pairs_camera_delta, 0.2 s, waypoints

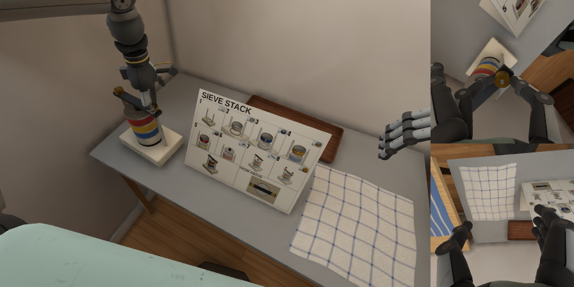R 373 24 352, 0 60 80, -88 -37 28, 112, tips 0 -65 145, 23 64 147, 0 64 147, -23 64 147. L -195 -119 632, 1 61 79, 6 79 -61, 23, tips 0 21 144, 23 -99 132, 0 -20 146, -23 -98 132. Base. Camera 689, 0 -61 -80

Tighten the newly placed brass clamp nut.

R: position x=+0 y=+0 z=+0 grip=+1 thumb thumb_x=+0 thumb_y=+0 thumb_z=+0 index index_x=+0 index_y=+0 index_z=+0 middle middle_x=+0 middle_y=+0 middle_z=+0 ring ring_x=+0 ring_y=+0 ring_z=+0 | L: position x=+0 y=+0 z=-1 rotation rx=+0.5 ry=+13.9 rz=+18.3 grip=-15 thumb thumb_x=+0 thumb_y=-15 thumb_z=-5 index index_x=+0 index_y=+6 index_z=+5 middle middle_x=+0 middle_y=+22 middle_z=-9 ring ring_x=+0 ring_y=+6 ring_z=+5 | base forward=+0 left=+0 turn_left=+0.0
